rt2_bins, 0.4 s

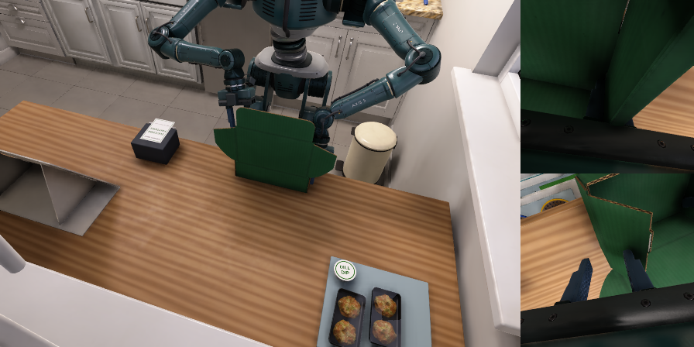R 429 -64 939, 39 25 -89, -1 96 27, 44. L 481 191 824, 44 1 -90, 0 100 0, 9. Base. Camera 1184 208 1621, -64 -17 -75, -29 96 3

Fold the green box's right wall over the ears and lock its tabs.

0 129 128 128 128 128 128 151 128 128 128 128 128 128 255 128 128 128
